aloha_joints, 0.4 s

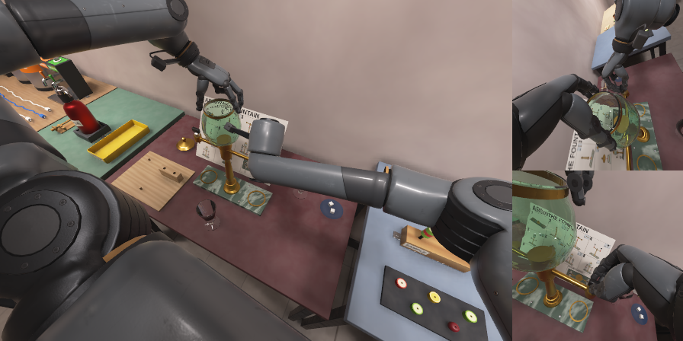R joints 83 6 -88 85 40 -64 112, 504 283 305, -3 31 -95, 100 9 -1, 6, tips 17 34 124, 24 56 125, 6 57 125, -14 43 56. L joints 100 109 -102 105 135 -61 -55, 498 408 433, -1 0 -100, -53 85 1, 96, tips 17 10 123, 29 -104 124, 6 -105 124, -13 -41 66. Torso joints 752. Camera 115 41 781, 53 33 -78, 53 -85 0
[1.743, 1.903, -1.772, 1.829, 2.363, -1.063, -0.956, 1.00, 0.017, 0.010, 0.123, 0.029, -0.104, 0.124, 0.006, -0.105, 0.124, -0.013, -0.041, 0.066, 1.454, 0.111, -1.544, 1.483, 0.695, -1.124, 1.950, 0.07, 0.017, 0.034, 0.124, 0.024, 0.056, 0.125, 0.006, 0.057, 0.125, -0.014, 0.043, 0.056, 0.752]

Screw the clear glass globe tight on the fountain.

[1.707, 2.106, -1.790, 2.214, 1.653, -0.764, 0.196, 1.00, 0.017, 0.010, 0.123, 0.029, -0.104, 0.124, 0.006, -0.104, 0.125, -0.013, -0.041, 0.066, 1.454, 0.111, -1.544, 1.483, 0.696, -1.126, 1.951, 0.00, 0.022, 0.059, 0.113, 0.023, 0.041, 0.119, 0.006, 0.046, 0.119, -0.013, 0.043, 0.056, 0.752]
